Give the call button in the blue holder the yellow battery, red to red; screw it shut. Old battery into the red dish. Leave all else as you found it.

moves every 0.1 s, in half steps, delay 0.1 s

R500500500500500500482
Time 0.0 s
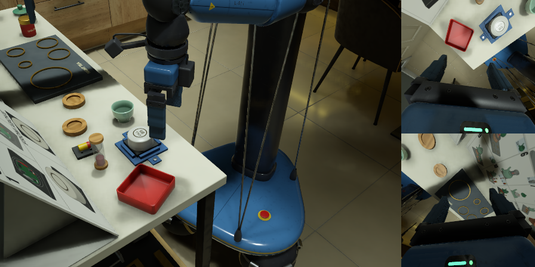C540 R393603468498600496402497481094e462569506 L490614392497600498523503597094e555568442

R507502495497500501500 L506500496497498501500
R520504486494500504500 L515498492495496502500
R542512469487502509500 L535500484491490505500
R564520451480504514500 L553502473486484506500
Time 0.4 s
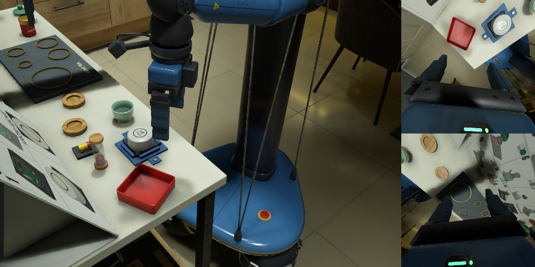C540 R396604466495600493402494481076e464570506 L493614391496600495520506598094e556569442

R582524438476506517500 L566502466482482509500
R592528431474506516500 L573500460481480511500
R593530432478504514500 L576500459480480513500
R593530434481504511500 L573500460480480513500
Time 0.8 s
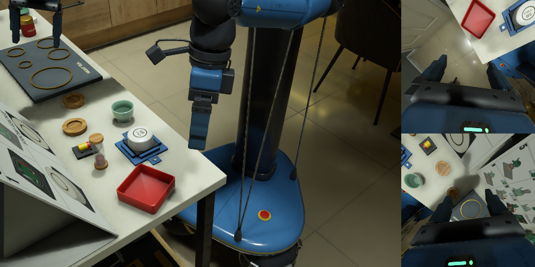C540 R415610452483596476403479487076e482575513 L508614383490598481505520598094e567573448

R593530434488504505500 L573502460480478513500
R594532435494504499500 L573502460480478513500
R598534437500504496500 L573500460480480514500
R600534438508504493500 L573500460481482515500
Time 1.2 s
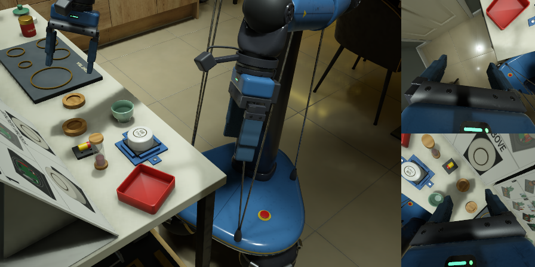C540 R436617438479593470403476492076e492576520 L524615374484592464486534593094e579576457

R599532439515504487500 L570500461481482515500
R599532439520506483500 L567500464483482516500
R597532443524506478500 L552500472487486514500
R592530449529504477500 L534498481491492509500
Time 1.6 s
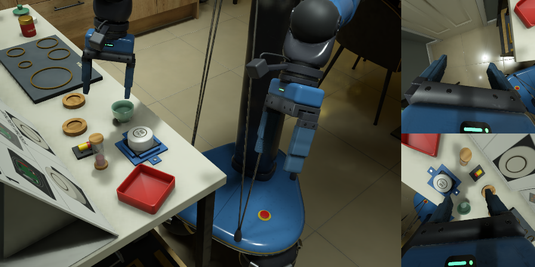C540 R458625424487598483401486494076e490576513 L540615366479584450469542585094e585576466

R570522461525502481500 L518500491494496504500
R545512475518502486500 L506500496
R526506488511502492500
R509500495
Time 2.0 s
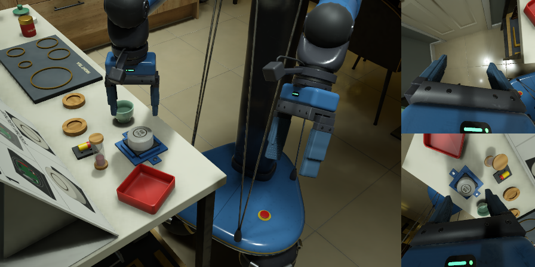C540 R472629417499600499400499495076e488573497 L543615364478582447465545583094e586576469

hold
hold
hold
R500502500
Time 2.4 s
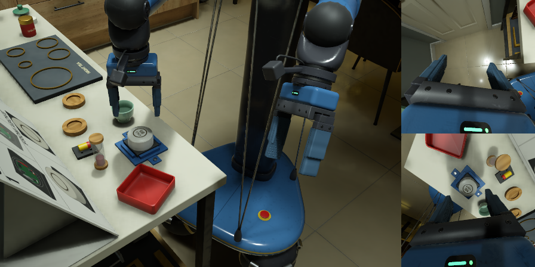C540 R473629417500600500400500495076e488572495 L543615364478582447466545583094e586576469

R501510503
R500522504
R502542505
R501558507
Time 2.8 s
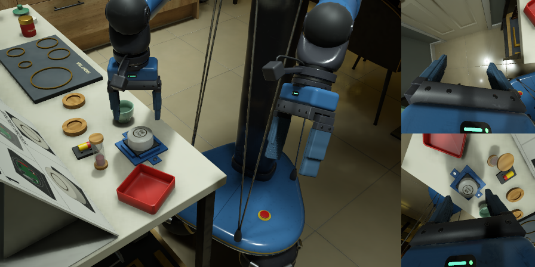C540 R473633417500600500400500495076e488572496 L543615364478582447466545583094e586576469

R502566505
R502564501498500499500
R500546500
R500526500
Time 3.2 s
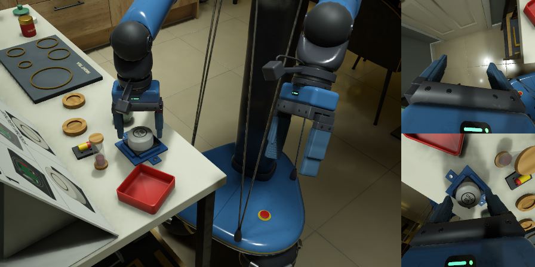C540 R473647418500600500400500495076e488572495 L543615364478582447466545583094e586576469

R500512500
hold
hold
R500498500500500500460
R500500500500500500460
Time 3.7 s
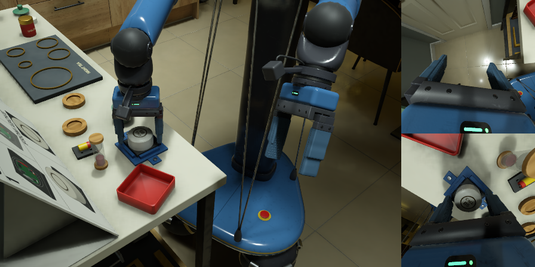C540 R473650418500600500400500495076e488572494 L543615364478582447466545583094e586576469

R500500500500500500460
R500500500500500500460
R500498500500500500460
R500498500500500500490
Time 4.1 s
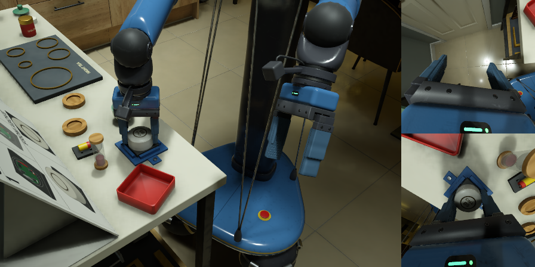C540 R473650418500600500400500495057e488572494 L543615364478582447466545583094e586576469

R500498500500500500490
R500500500500500500490
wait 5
R500498500500454500500
R500498500500408500500
R500498500500392500500
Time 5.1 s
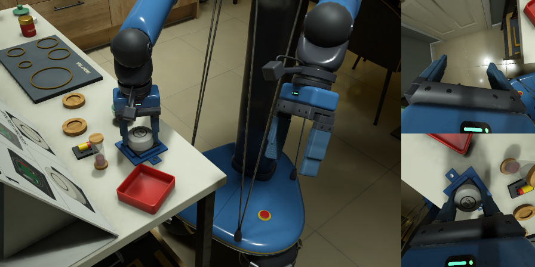C540 R473650418500600500404500471057e488572494 L543615364478582447466545583094e586576469

R500498500500392500500
R500498500500392500500
R500498500500392500500
R500498500500394500500
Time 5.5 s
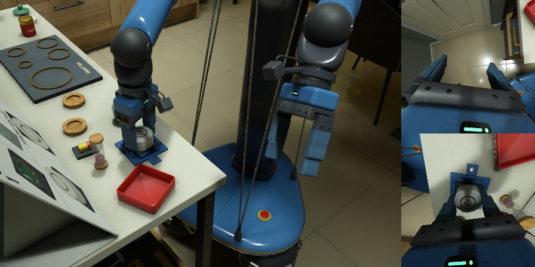C540 R473650418500600500457500410057e488572494 L543615364478582447466545583094e586576469

R500500500500394500500
R500500500498394499500
R500498500498392499500
R500498500500392500500
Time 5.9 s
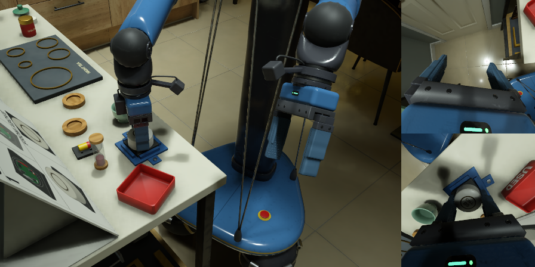C540 R473650418501600500537500407057e488572494 L543615364478582447466545583094e586576469

R500500500499394502500
R500500500499394502500
R500500500500394500500
R500500500500392500500
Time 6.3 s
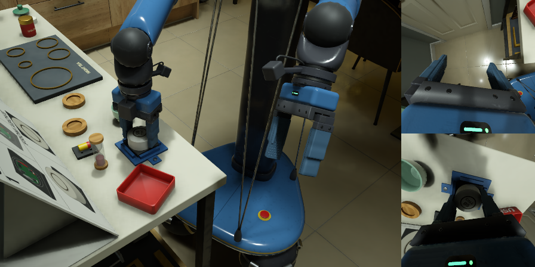C540 R473649418500600500594500465057e488572494 L543615364478582447466545583094e586576469

R500500500500392500500
R500500500500394500500
R500500500500394500500
R500500500500392500500
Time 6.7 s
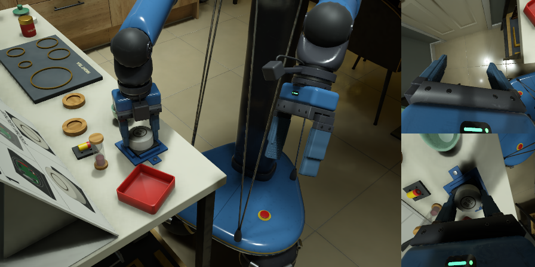C540 R473649418500600500589500545057e488572494 L543615364478582447466545583094e586576469

R500500500500392500500
R500500500498394499500
R500500500498394499500
R500500500500394500500
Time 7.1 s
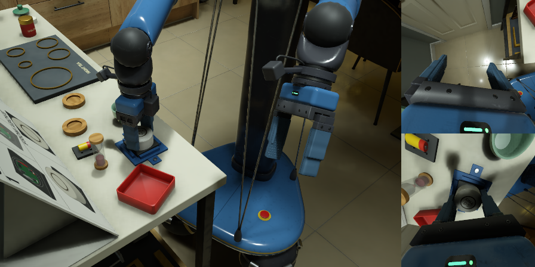C540 R473649418500600500527500596057e488572494 L543615364478582447466545583094e586576469

R500500500500394500500
R500500500500392500500
R500500500500392500500
R500500500500394500500
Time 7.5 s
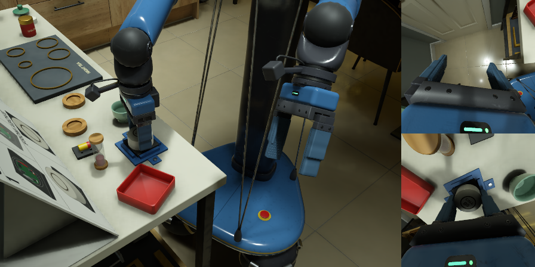C540 R473649418500600500447500585057e488572494 L543615364478582447466545583094e586576469

R500500500500400500511
R500500500500438500500
hold
hold
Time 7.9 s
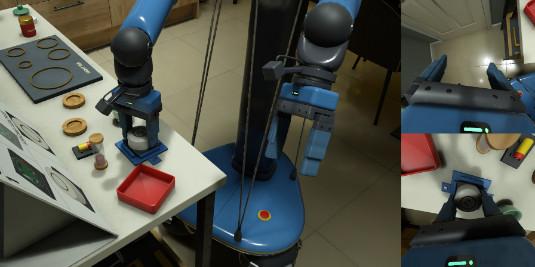C540 R473649418500600500409500542057e488572494 L543615364478582447466545583094e586576469

hold
R500500500500500500500
R500498500500508500500
R500498500500546500500
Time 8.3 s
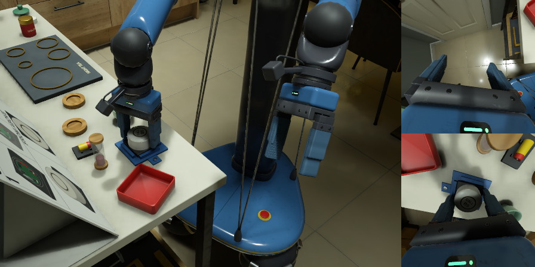C540 R473649418500600500410500543068e488572494 L543615364478582447466545583094e586576469

R500500500500586500500
R500500500500604500500
R500500500500608500500
R500500500500608500500
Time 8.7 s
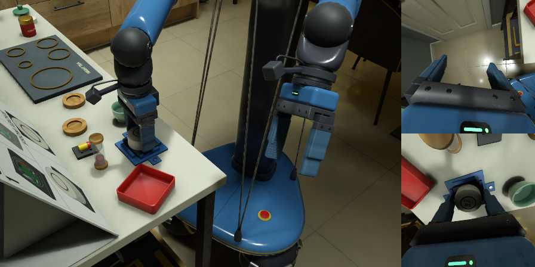C540 R473649418500600500454500589068e488572494 L543615364478582447466545583094e586576469

R502500501500608500500
R502498501500608500500
R500498500500606500500
R500500500500606500500
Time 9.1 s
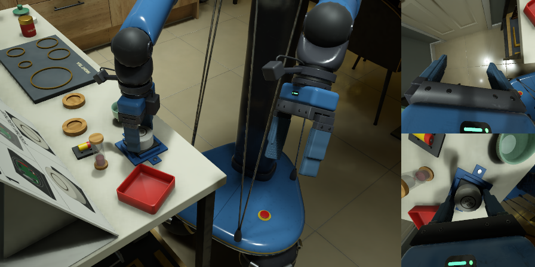C540 R473649418500600500536500593068e488572494 L543615364478582447466545583094e586576469

R500500500500608500500
R500500500501608498500
R500500500501608498500
R499500502500608500500
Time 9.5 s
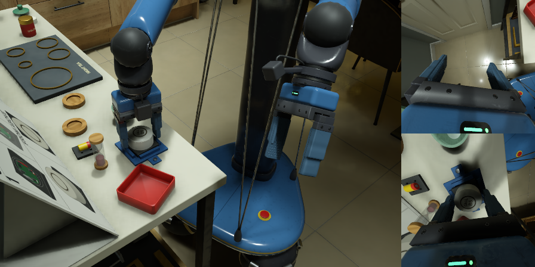C540 R473649418500600500593500536068e488572494 L543615364478582447466545583094e586576469

R499498502500606500500
R500498500500606500500
R500500500500608500500
R500500500500608500500
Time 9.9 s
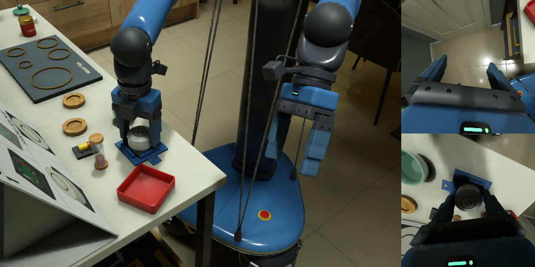C540 R473649418500600500590500456068e488572494 L543615364478582447466545583094e586576469

R500500500500600500500
R500500500500562500500
hold
hold
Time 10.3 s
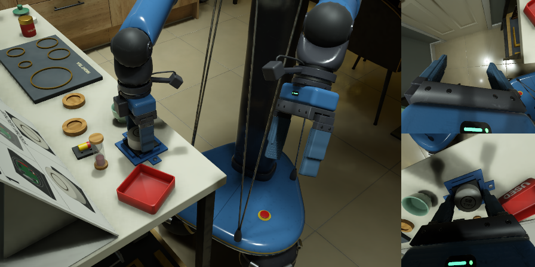C540 R473649418500600500550500413068e488572494 L543615364478582447466545583094e586576469

R500498500500500500460
R500498500500500500460
R500500500500498500460
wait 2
R500498500500500500460
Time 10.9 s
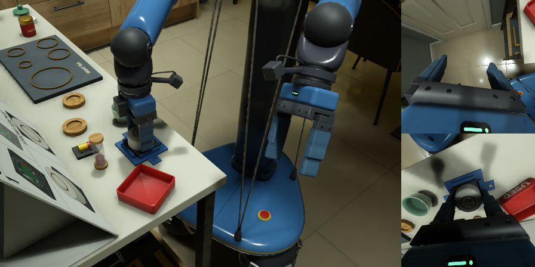C540 R473649418500600500550500414057e488572494 L543615364478582447466545583094e586576469

R500498500500500500490
R500500500500500500490
R500500500500500500490
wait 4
R500498500500454500500
R500498500500408500500
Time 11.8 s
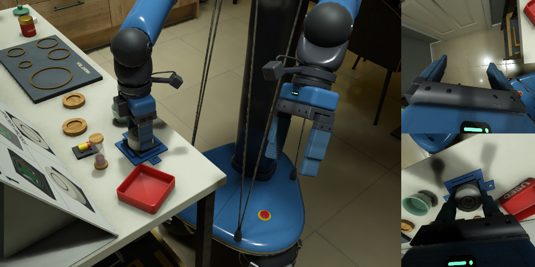C540 R473649418500600500550500414057e488572494 L543615364478582447466545583094e586576469

R500498500500394500500
R500500500500394500500
R500500500500392500500
R500498500500392500500
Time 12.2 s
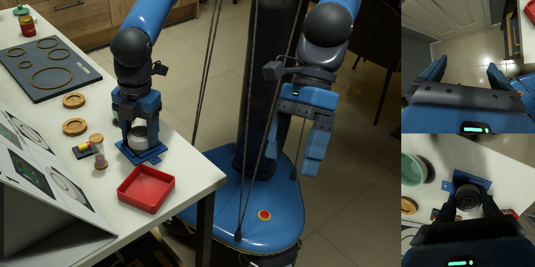C540 R473649418500600500596500472057e488572494 L543615364478582447466545583094e586576469

R500498500500392500500
R500500500500392500500
R500500500500392500500
R500500500498392499500
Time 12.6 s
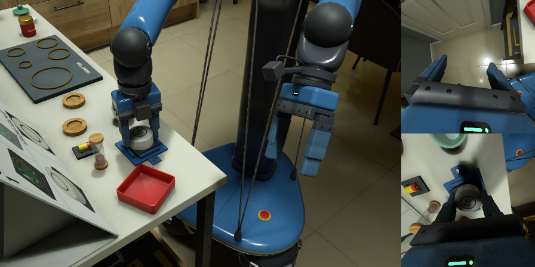C540 R473649418500600500585499553057e488572494 L543615364478582447466545583094e586576469

R500500500498394499500
R500500500499394502500
R500500500499392502500
R500498500500392500500
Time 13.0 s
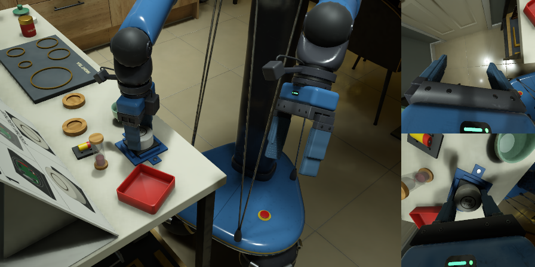C540 R473649418500600500518500598057e488572494 L543615364478582447466545583094e586576469

R500498500500392500500
R500500500498392499500
R500500500498392499500
R500500500500400500511
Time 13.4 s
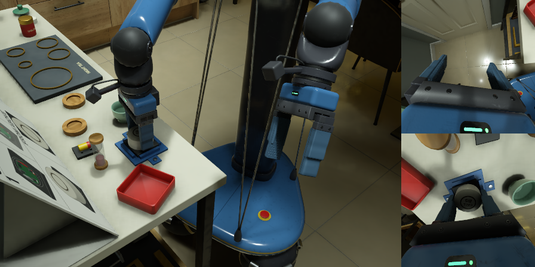C540 R473649418500600500439500579057e488572494 L543615364478582447466545583094e586576469

R500500500500438500500
hold
R500500500
R500498500500508500500
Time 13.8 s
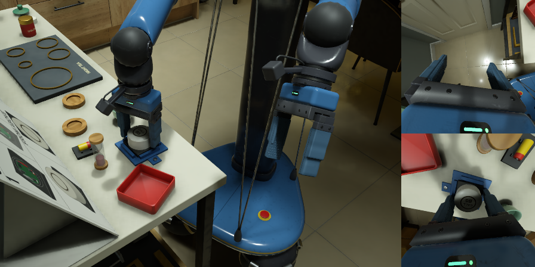C540 R473649418500600500409500542068e488572494 L543615364478582447466545583094e586576469

R500498500500544500500
R500500500500582500500
R500500500500600500500
R500500500500602500500
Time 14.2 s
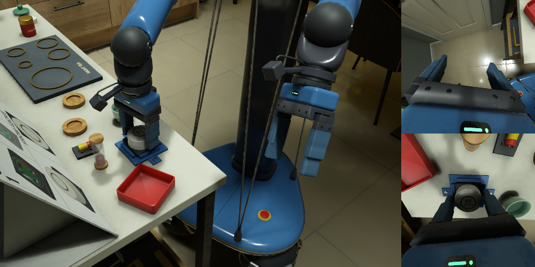C540 R473649418500600500428500569068e488572494 L543615364478582447466545583094e586576469

R500500500500602500500
R500500500500602500500
R499500502500602500500
R499500502500602500500
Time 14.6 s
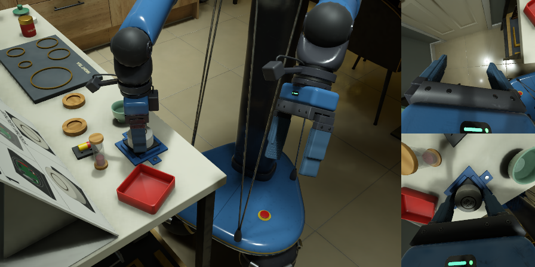C540 R473649418500600500499500600068e488572494 L543615364478582447466545583094e586576469

R500498500500602500500
R501498498500602500500
R500500500501602498500
R500500500501602498500
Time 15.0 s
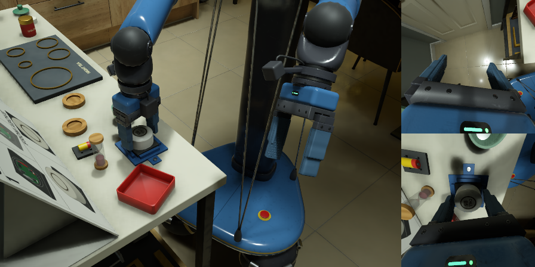C540 R473649418500600500571500571068e488572495 L543615364478582447466545583094e586576469

R500500500500602500500
R502500501500602500500
R502498501500602500500
R500498500500602500500
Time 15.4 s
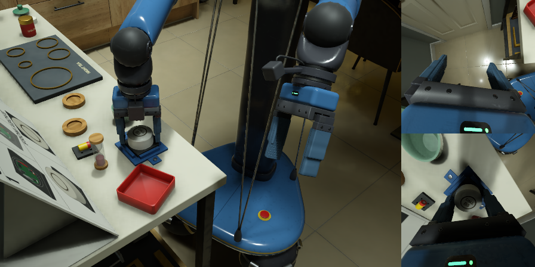C540 R473649418500600500600500500068e488572495 L543615364478582447466545583094e586576469

R500500500500600500500
R500500500501600498500
R500500500501602498500
R499500502500602500500
